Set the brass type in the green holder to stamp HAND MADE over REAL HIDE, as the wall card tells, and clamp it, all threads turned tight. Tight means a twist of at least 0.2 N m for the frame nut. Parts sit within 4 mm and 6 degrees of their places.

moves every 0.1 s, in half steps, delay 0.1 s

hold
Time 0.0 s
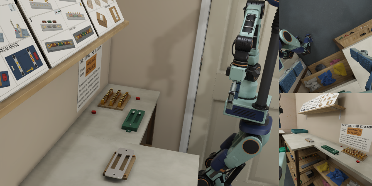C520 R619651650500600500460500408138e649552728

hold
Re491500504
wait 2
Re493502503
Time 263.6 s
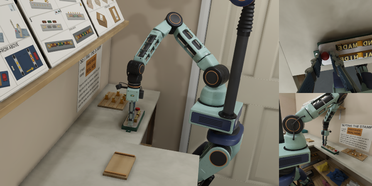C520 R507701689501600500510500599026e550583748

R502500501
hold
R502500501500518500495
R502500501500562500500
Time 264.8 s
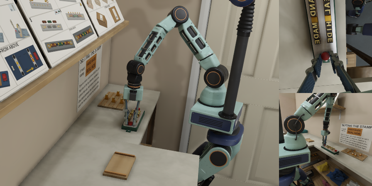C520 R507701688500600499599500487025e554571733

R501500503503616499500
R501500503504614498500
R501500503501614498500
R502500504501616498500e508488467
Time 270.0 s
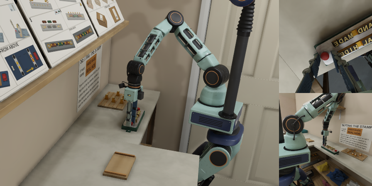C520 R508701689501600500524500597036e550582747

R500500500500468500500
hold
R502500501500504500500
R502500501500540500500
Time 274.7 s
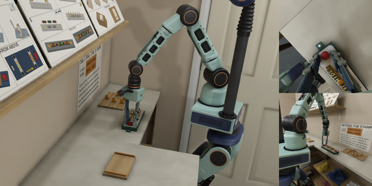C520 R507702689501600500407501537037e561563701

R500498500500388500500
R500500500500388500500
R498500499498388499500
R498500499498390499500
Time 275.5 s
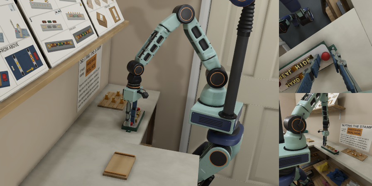C520 R507701689501600500463500407037e558565714

R499500497498388499500
R500500500500388500500
R501500498499388502500
R501502498498392499500
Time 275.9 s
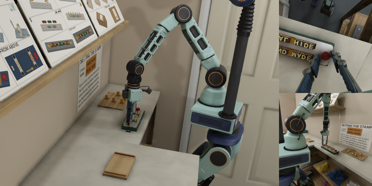C520 R507701689501600500545500411037e557567721

R502500501500390500500
R501500498500388500500e489520545
R503500499500392500463
R500502500498428499500
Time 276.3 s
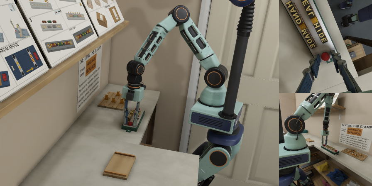C520 R507701688501600500597500474037e555570730

hold
R500500500500496500500
hold
hold
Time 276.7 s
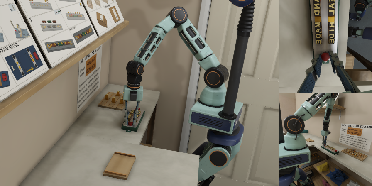C520 R507701689501600500600499506025e553573734

R502498501500504500500
R500500500500534500500
R500500500500574500500
R500500500500598500500
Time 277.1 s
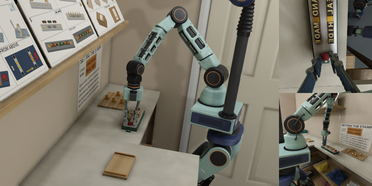C520 R507701689501600500599499488024e554571731

R500500500500602500500
R500500500501602498500
R499500502501602498500
R499500502501602498500
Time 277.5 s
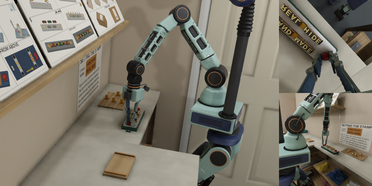C520 R507701689500600499570499429024e556568725

R499500502501602498500
R499500502501600498500e505492473
R499500502501600498500
R501500503503602499500
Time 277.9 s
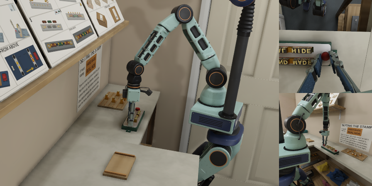C520 R507701689501600499491499400024e558565716

R501500503503600499500
R501500503503600499500
R501500503503602499500
R501500503503586499500
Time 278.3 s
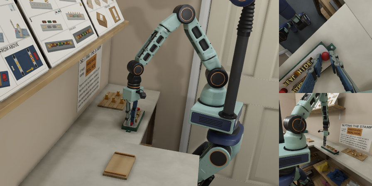C520 R507701689501600499424500434024e560564709

R501500503503564499500
R501500503501556498500
R501500503501552498500
R501498503501538498500
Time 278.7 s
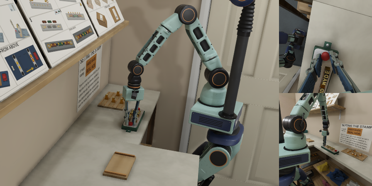C520 R507702689500600499404500473024e561564706

hold
hold
R501498503503502499513
hold
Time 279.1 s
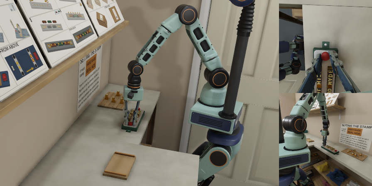C520 R507702689501600499401500489024e561564704

hold
R500500500
hold
R500484500
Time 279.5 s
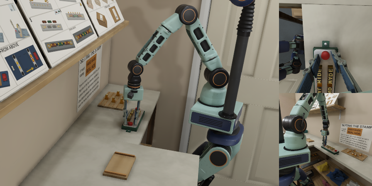C520 R507701689501600500401501490038e561563704

R500462500500498500532e524484515
R500444500499492502500
R500438500500482500500
R499432497499474497500
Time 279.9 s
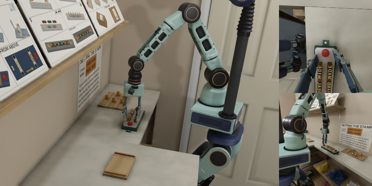C520 R507694690500600500401500487055e566560706

R499430497498470499500
R500438500500476500500
R500458500501486498500
R498478499501492498500
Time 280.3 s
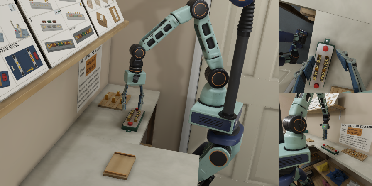C520 R507678689500600500406500467070e575556708

hold
hold
hold
hold
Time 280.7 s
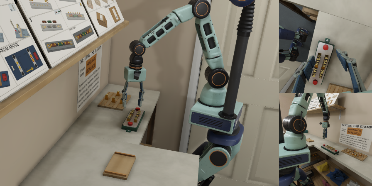C520 R507677689501600500406501465070e575555708

hold
hold
hold
hold
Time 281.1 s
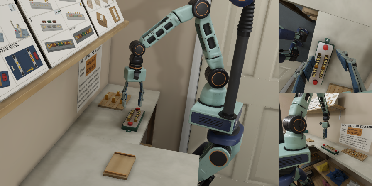C520 R507677689501600500406501465070e575555708

hold
hold
hold
hold
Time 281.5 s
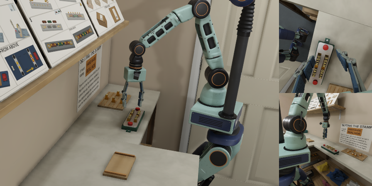C520 R507677689501600500406501465070e575555708

done
